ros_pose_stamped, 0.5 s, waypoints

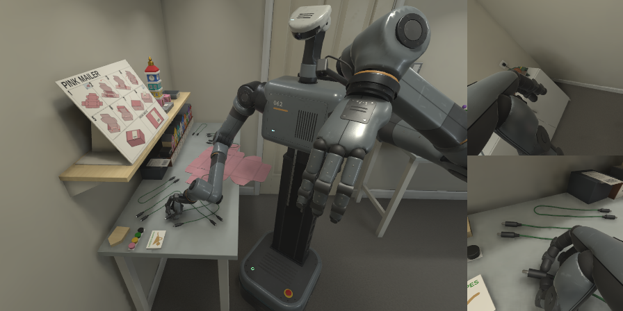R 478 -351 14, 47 -10 -88, -31 -95 -6, 0, tips 17 32 107, 25 55 109, 6 44 68, -13 41 60. L 557 240 524, 0 0 -100, -100 0 0, 96, tips 17 13 122, 29 -106 123, 6 -107 125, -18 -107 121. Base. Camera 871 301 743, -68 -53 -51, -61 79 0
right_pose: {position: {x: 0.4775, y: -0.3506, z: 0.0142}, orientation: {x: 0.956, y: -0.159, z: 0.247, w: 0.012}}
right_gripper: {position: 0.0005}
right_thumb: {thumb_x: 0.0169, thumb_y: 0.0325, thumb_z: 0.1071}
right_index: {index_x: 0.0246, index_y: 0.0549, index_z: 0.1090}
right_middle: {middle_x: 0.0056, middle_y: 0.0441, middle_z: 0.0680}
right_ring: {ring_x: -0.0133, ring_y: 0.0412, ring_z: 0.0604}
left_pose: {position: {x: 0.5568, y: 0.2400, z: 0.5236}, orientation: {x: -0.707, y: 0.707, z: 0.000, w: 0.000}}
left_gripper: {position: 0.0960}
left_thumb: {thumb_x: 0.0168, thumb_y: 0.0126, thumb_z: 0.1220}
left_index: {index_x: 0.0291, index_y: -0.1060, index_z: 0.1235}
left_middle: {middle_x: 0.0056, middle_y: -0.1069, middle_z: 0.1246}
left_ring: {ring_x: -0.0180, ring_y: -0.1070, ring_z: 0.1210}
base: {forward: 0.0000, left: 0.0000, turn_left: 0.000}

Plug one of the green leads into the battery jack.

right_pose: {position: {x: 0.4502, y: -0.3699, z: 0.0386}, orientation: {x: 0.956, y: -0.159, z: 0.247, w: 0.011}}
right_gripper: {position: 0.0008}
right_thumb: {thumb_x: 0.0187, thumb_y: 0.0374, thumb_z: 0.1061}
right_index: {index_x: 0.0246, index_y: 0.0498, index_z: 0.1060}
right_middle: {middle_x: 0.0056, middle_y: 0.0451, middle_z: 0.0636}
right_ring: {ring_x: -0.0134, ring_y: 0.0425, ring_z: 0.0574}
left_pose: {position: {x: 0.5566, y: 0.2406, z: 0.5232}, orientation: {x: -0.707, y: 0.707, z: 0.000, w: 0.001}}
base: {forward: 0.0009, left: 0.0000, turn_left: 0.000}
